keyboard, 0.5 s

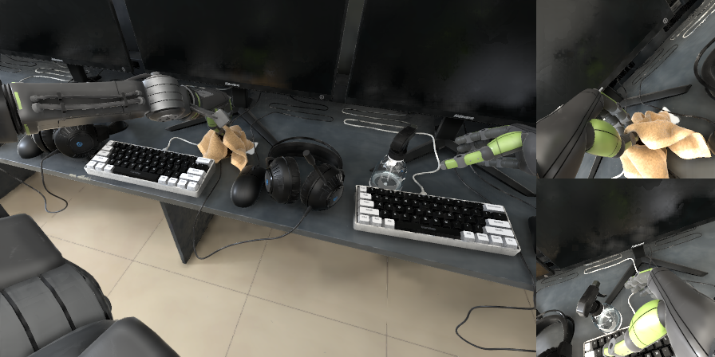R 331 321 406, -64 63 44, 65 14 75, 90, tips 15 -6 124, 21 99 125, 4 99 125, -13 100 122, -28 100 105. L -112 401 605, 6 95 32, -43 31 -85, 0, tips 20 -38 124, 22 -56 125, 5 -49 120, -12 -48 117, -25 -51 106. Camera 477, 0 69 73, 100 0 0

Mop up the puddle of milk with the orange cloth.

L> d2 f45 w5
